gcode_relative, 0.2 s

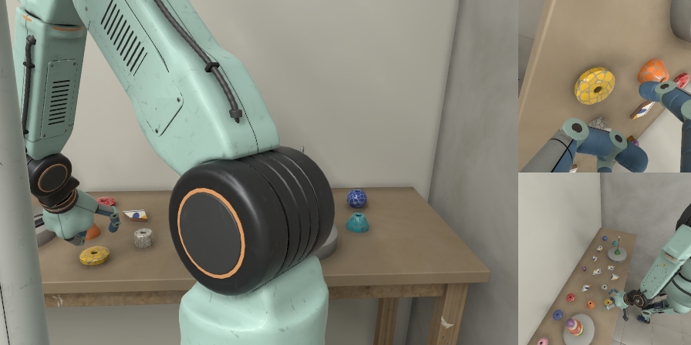R 387 326 60, 57 -1 -82, 82 0 57, 68, tips 0 29 102, 42 24 147, -42 24 147. Base. Camera -406 0 514, 93 -1 -37, -1 -100 1

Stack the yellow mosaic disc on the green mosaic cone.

G91 G1 X-1.2 Y0.5 Z-18.9 A0.0 B0.0 C0.5 S68.2
